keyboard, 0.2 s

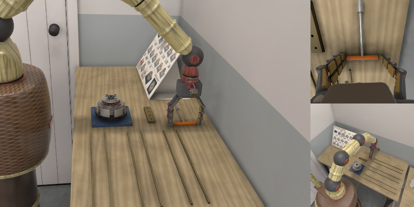R 161 710 1297, -1 100 0, 98 1 18, 106. Base. Camera 1544, 3 44 90, 100 -6 0

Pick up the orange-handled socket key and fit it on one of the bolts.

> x22
